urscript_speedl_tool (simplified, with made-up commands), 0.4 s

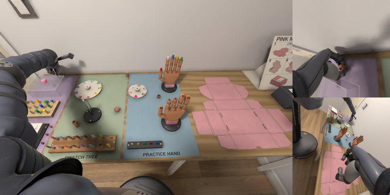R 514 275 160, 0 100 0, -92 0 40, 14, tips 17 26 106, 17 67 108, 6 43 74, -10 40 66, -21 39 60. L -570 532 625, -13 99 -10, 62 0 -78, 17, tips 15 -31 124, 24 -63 126, 7 -63 125, -10 -40 66, -21 -39 59. Base. Head 19 50. Camera 552, 0 77 64, 100 0 0

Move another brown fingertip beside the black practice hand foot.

right: speedl(in_tool([0.000, 0.000, 0.000, 0.00, 0.00, 0.00]), a=5)
right: rq_move(218)
right: set_thumb([0.000, 0.000, 0.000])
right: set_index([0.000, 0.000, 0.000])
right: set_middle([0.000, 0.000, 0.000])
right: set_ring([0.000, 0.000, 0.000])
right: set_little([0.000, 0.000, 0.000])
left: speedl(in_tool([0.000, 0.000, 0.000, 0.00, 0.00, 0.00]), a=5)
left: rq_move(255)
left: set_thumb([0.002, -0.011, -0.005])
left: set_index([-0.002, 0.002, -0.002])
left: set_middle([0.000, 0.000, 0.000])
left: set_ring([0.001, 0.000, -0.005])
left: set_little([0.002, 0.000, -0.005])
set_base([0.000, 0.000, 0.000])
set_head([0.00, 0.00])
